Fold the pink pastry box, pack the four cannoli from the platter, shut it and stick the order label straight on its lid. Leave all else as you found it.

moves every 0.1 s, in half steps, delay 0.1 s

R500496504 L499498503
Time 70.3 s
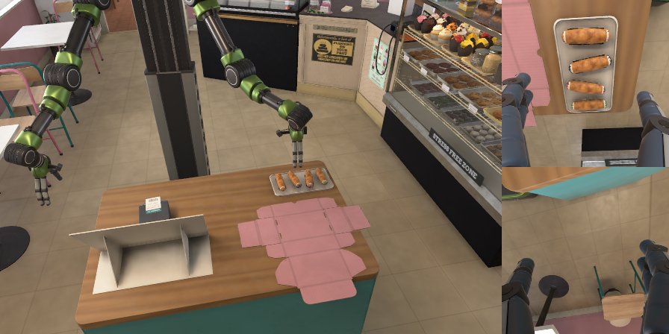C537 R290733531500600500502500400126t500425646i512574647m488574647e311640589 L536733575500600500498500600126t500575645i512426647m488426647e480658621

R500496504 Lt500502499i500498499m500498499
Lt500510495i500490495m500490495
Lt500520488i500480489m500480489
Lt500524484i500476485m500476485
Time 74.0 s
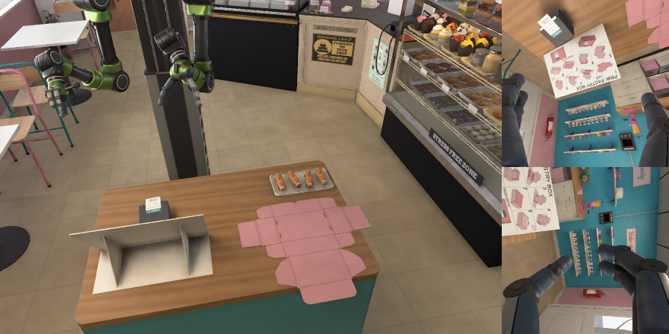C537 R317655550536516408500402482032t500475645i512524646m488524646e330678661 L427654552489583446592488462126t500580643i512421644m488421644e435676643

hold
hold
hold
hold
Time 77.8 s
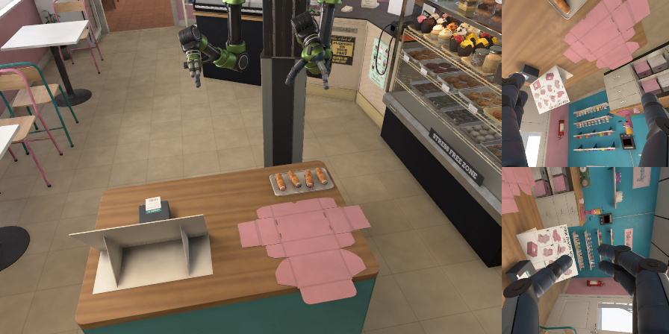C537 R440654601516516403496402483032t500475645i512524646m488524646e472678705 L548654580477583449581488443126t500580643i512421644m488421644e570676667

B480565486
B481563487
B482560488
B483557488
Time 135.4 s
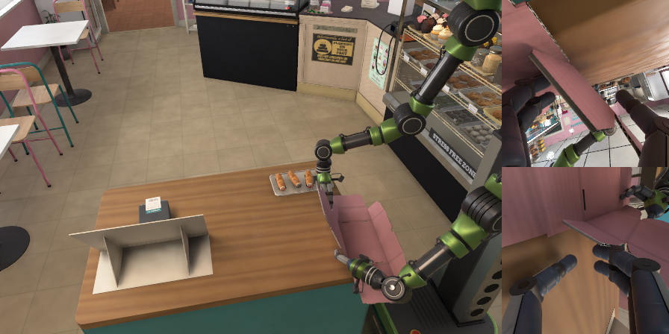C537 R567766528503553415502415447020t500481645i512517646m488518647e643685558 L574766463489551585407464510078t500547645i512450645m488455647e654682434

R542482436500490500500i500502501 Li500470495
R525490428 Lt500499501i500471495
R510500423 Li500472495
R491508424m500503501 Li500472496
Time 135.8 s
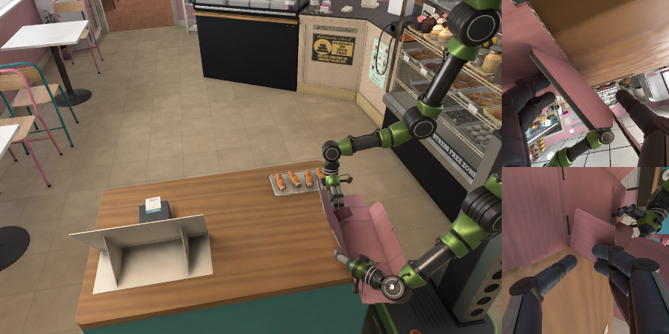C537 R574763519508553415506415447018t500481645i512517647m488515646e651687556 L574766463490552585407464511078t500547646i512450645m488455647e654682434

R478514427i500500499m500508503 L515518505i500474497
R476512449m500506502
R487506479m500502501 Li500475497
R506494526t500498501 Li500475497
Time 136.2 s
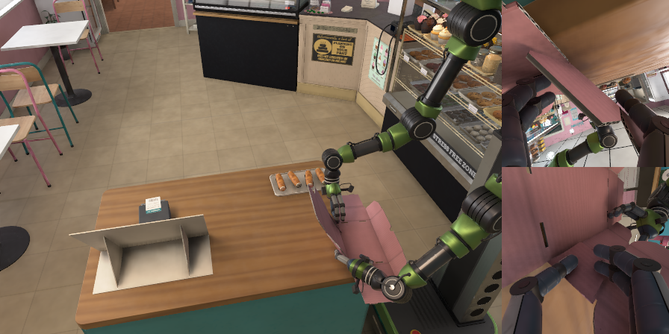C537 R572765507509553415506415448019t500483645i512518646m488518647e647686553 L574766463490551585407465510077t500547646i512451646m488455647e653682434

R520486563i500500501m500499500 Li500476497
R523490592500502504500t500497501 Lt500499499
R517500599498500512500t500499500 Li500477497
R524510589496500523500 Li500477498
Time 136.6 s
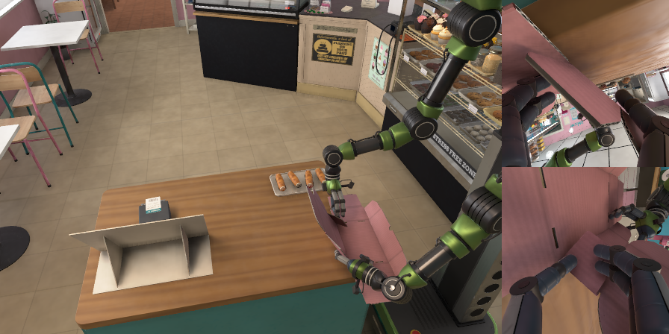C537 R574763515508553415506415448021t500481646i512518647m488519647e651687555 L575766463490551585407465510077t500547646i512451646m488455647e654682434

R536514576496500534500 Li500478498
R553512569496500540500
R564506569497500542500 Li500479498
R572500573496500540500 Li500479498
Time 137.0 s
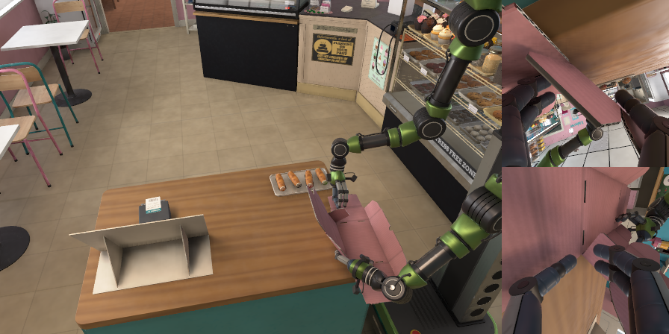C537 R580765530499551414520416450021t500481645i512518647m488518647e663689557 L575766463490551585407465510076t500546645i512452647m488455647e654682434

R579500574497500536500 Lt500500501i500479498
R587504567497502529500 Li500480498
R594514553498502522500 Lt500499501
R600526531 Li500481499
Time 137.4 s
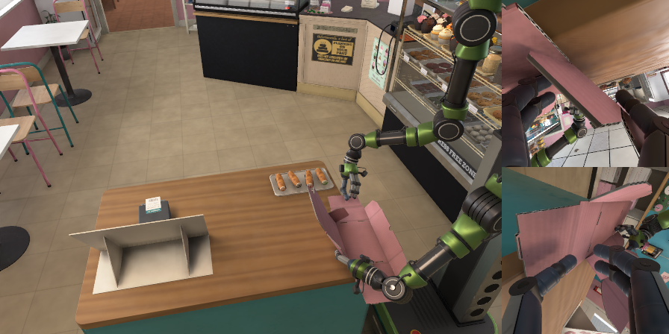C537 R593765542488548413539422451021t500481645i512518647m488518647e678689552 L575766463490551585407465510077t500547645i512452647m488455647e654682434

R598536509
R587540476
R572538448501498497500 Li500482499
R546526420
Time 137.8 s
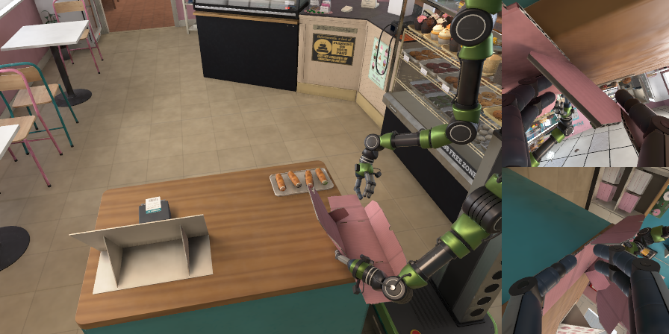C537 R609770545485547413543424452021t500481645i512518647m488518647e687687545 L575766463490552585407465511076t500547646i512453647m488455647e654682434

R521510410
R487490441499500503500 Li500483499
R458474482
R438464505498502507500
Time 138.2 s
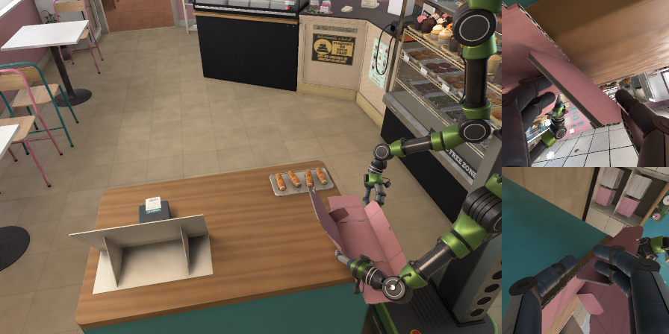C537 R615774533486547413542423452021t500481645i512518647m488518647e696686545 L575766463490552585407465511076t500547646i512453647m488455647e654682434

R432460501499500509500 Lt500499500i500483499
R436460480499500513500 Lt500499499
R442462461499500513500 Li500484499
R456470442498500512500
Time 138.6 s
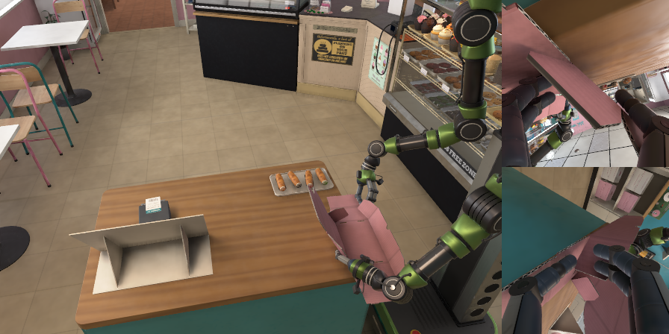C537 R604767532483546413546426452020t500481645i512518647m488518647e693687548 L575766463490552585407465511075t500546646i512453647m488455647e654682434

R469476433497500510500
R488488427m500501500 Li500484499
R507500424498502501500
R525512428
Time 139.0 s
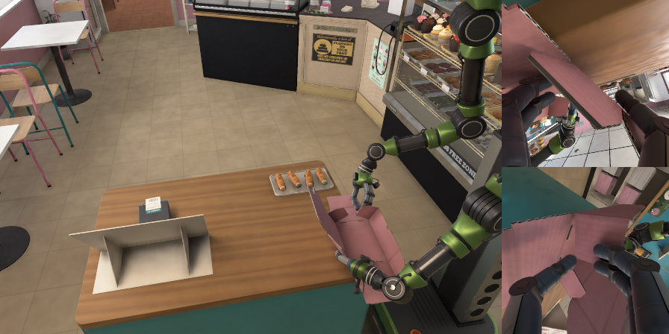C537 R598762521481544412551428452020t500481645i512518647m488517647e694687553 L575766463490552585407465511075t500546645i512454647m488455647e654682434

R537520436i500501500 Lt500500501
R531518458500500500500
R515508483 Li500485500
R486494518i500502500
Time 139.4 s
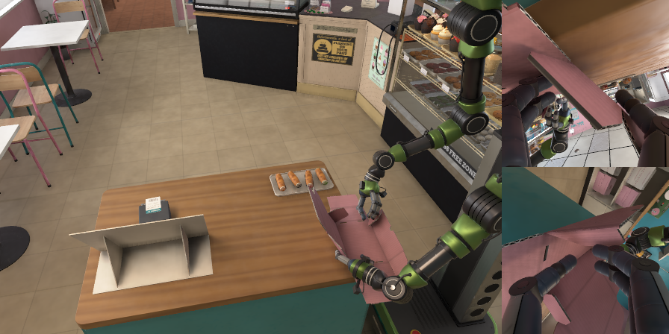C537 R603765510480544412550428452020t500481645i512517646m488518647e697686558 L575766463490552585407465511076t500547645i512454646m488455647e654682434

R465482548
R464484572
R476490580 Lt500499500
R489498560 Li500486500
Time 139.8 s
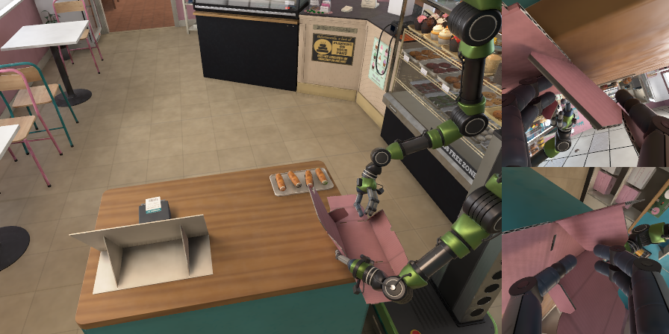C537 R600763514480544412550428452021t500481645i512518646m488518647e695686555 L575766463490552585407465511076t500547646i512454646m488455647e654682434

hold
Ri500499500
hold
hold
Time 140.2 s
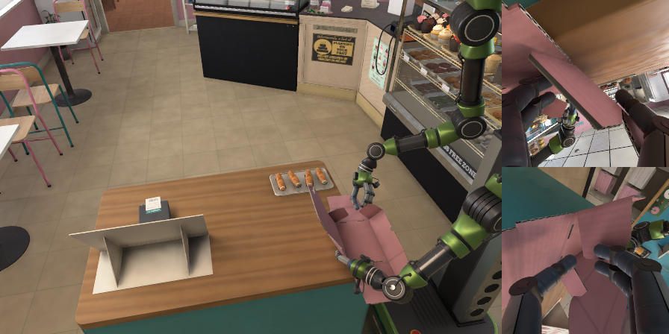C537 R598762523481544412550428453021t500481645i512519646m488518647e694687552 L575766463490552585407465511075t500547646i512454646m488455647e654682434

hold
R498500501
R499502503
Li500487500
R498502501
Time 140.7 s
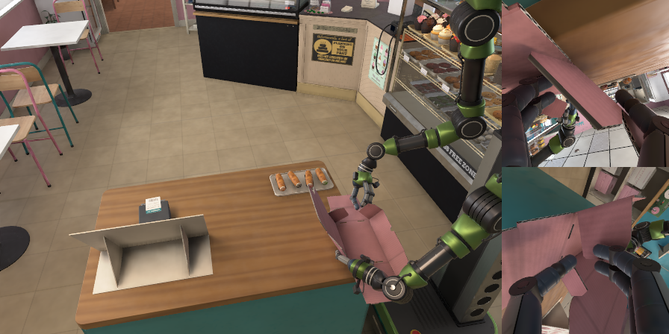C537 R598762524481544412550428452020t500481645i512518646m488518647e694687552 L575766463490552585407465511075t500547646i512454646m488455647e654682434

hold
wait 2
R488502546t500491500i500509500m500509500 Lt500499499
R481502587t500483500i500517500m500517500
R485498615498504494500i500516500 Li500487500
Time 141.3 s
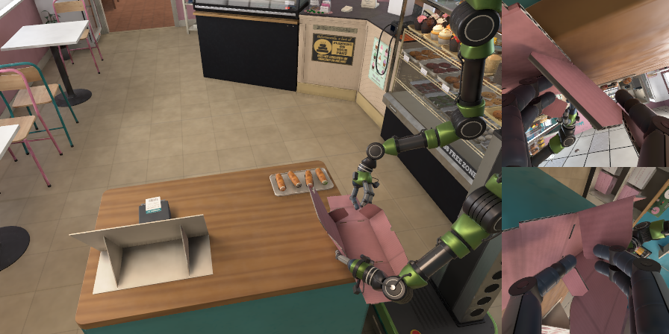C537 R598763524481544412550428452021t500480645i512518646m488519647e693687551 L575766463490552585407465511075t500547646i512454646m488455647e654682434

R501494611494508485500
R515494597490512474500
R521498582487516467500 Lt500500501
R525504568487520462500
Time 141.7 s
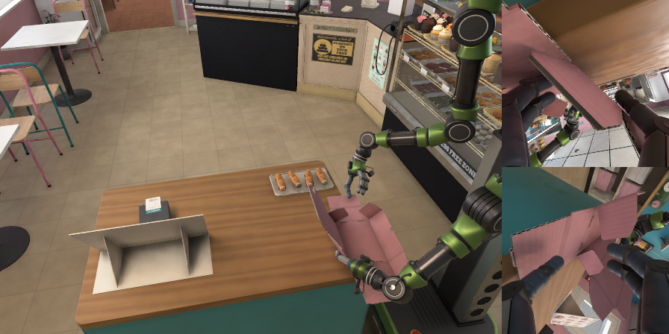C537 R597762544480543412543423453054t500464645i512535646m488535647e685688548 L575766463491552585407465511075t500546645i512454646m488455647e654682434

R526510556486520458500 Li500487500
R522518545486520458500
R520526535484520459500
R513540523484520459500
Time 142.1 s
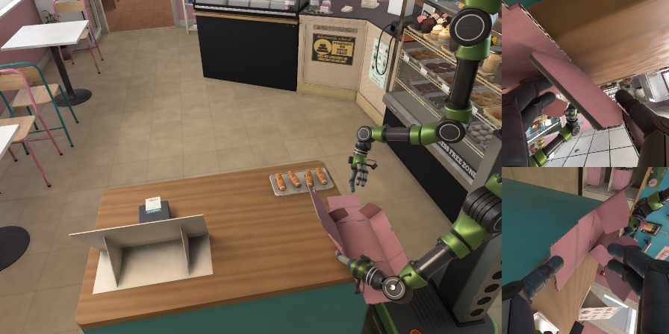C537 R601763554479540411519412456054t500464645i512535646m488535647e679689550 L575766463491552585407465511075t500547646i512454646m488455647e654682434

R507548512486520460500 Li500488500
R501538504491514471500
hold
Li500488501
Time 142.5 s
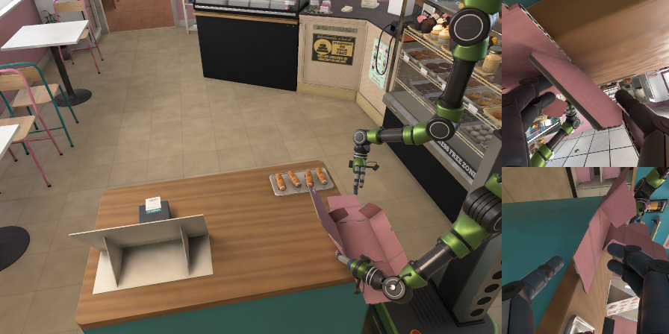C537 R603770558477537410493407464054t500464645i512535646m488535647e672689555 L575766463491552585407465511075t500547646i512454646m488455647e654682434

R500502500
hold
R499500496
R493500481
R486500460
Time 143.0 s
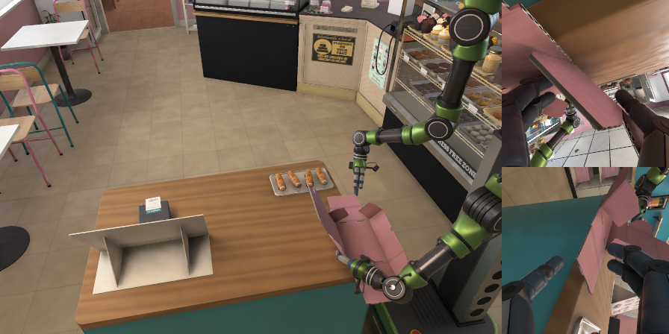C537 R603771557477537410491407464054t500464645i512535646m488535647e672689555 L575766463491552585407465511075t500547646i512454646m488455647e654682434

R483500446
R483500440
R483500440
R484496442
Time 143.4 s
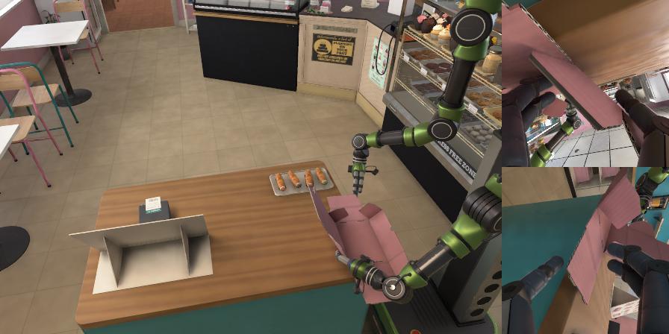C537 R601771550477537410491407464054t500464645i512535646m488535647e674689554 L575766463491552585407465511075t500547646i512454646m488455647e654682434

R485466461500498500500
R485434478498494501500
R483412483498488501500
R479406478498480501500
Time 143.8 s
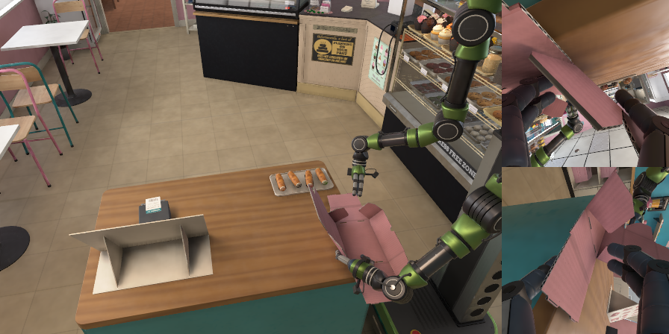C537 R598766542478537410492407464055t500463645i512535646m488535647e677689553 L575766463491552585407465511075t500547646i512454647m488455647e654682434

R474408467500476500500
R474412456500474500500
R476420445498474501500
R478428433497474499500
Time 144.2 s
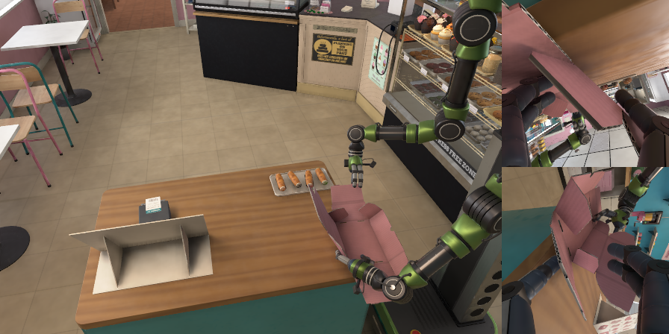C537 R595750537489538408496407463056t500462645i512535646m488535647e677689553 L575766463491552585407465511075t500547646i512454647m488455647e654682434

R483440423497478499500t500502500
R487452413497482499500
R495468405498488501500
R500484403500492500500t500502500
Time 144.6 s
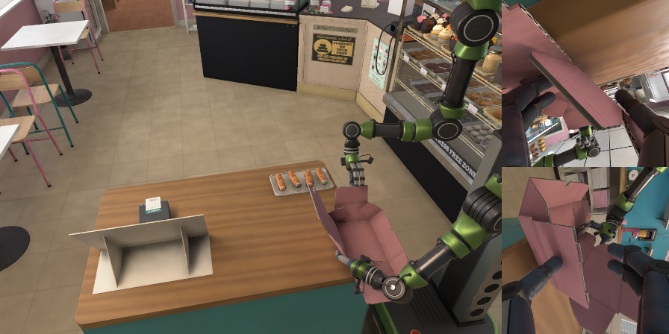C537 R592739524502537407501407463055t500463645i512535646m488535647e674689555 L575766463491552585407465511075t500547646i512454647m488455647e654682434

R505506403504496500500
R506524407511498500500
R506550422513500501500
R505566442515500500500
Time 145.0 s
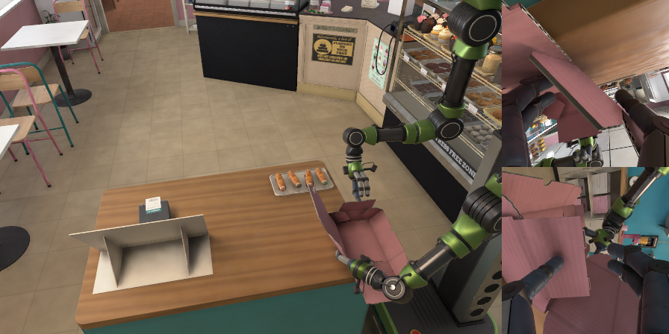C537 R592739508506540408503408460054t500465645i512535646m488535647e675689556 L575766463491552585407465511075t500547646i512454647m488455647e654682434

R504556466
R500528489504500500500t500495501
R495484519493498505500t500494501
R490452545484496508500t500492501 Lt500500499
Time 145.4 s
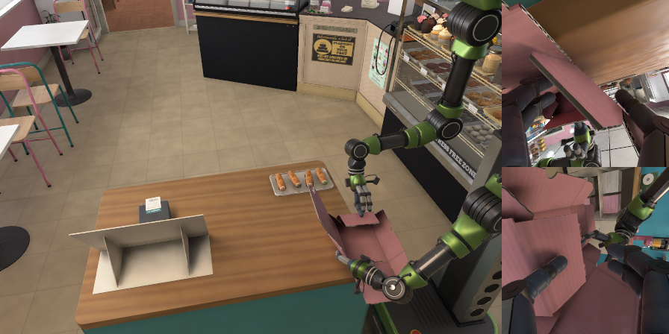C537 R593747500506546411503411454049t500469645i512535646m488535647e673689556 L575766463491552585407465511075t500547646i512454647m488455647e654682434

R487436570480494508500t500492501
R488438584481494505500
R488450595486496503500t500497500
R488460601490498502500
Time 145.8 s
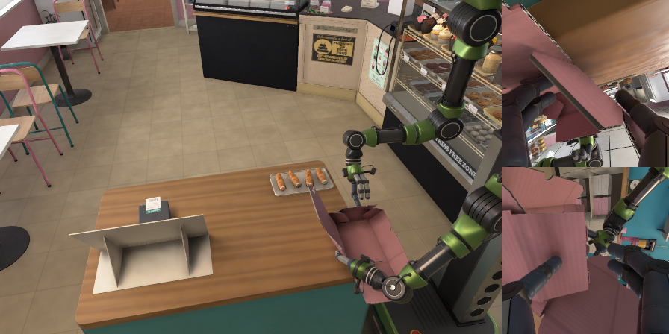C537 R592740508506539408507408462056t500462646i512535646m488535647e674689556 L575766463491552585407465511075t500547645i512455647m488455647e654682434

R490468605t500501500 Lt500499501
R495472601501500497500t500503500
R524482572519506484500 Li500488500
R556494538537512468500
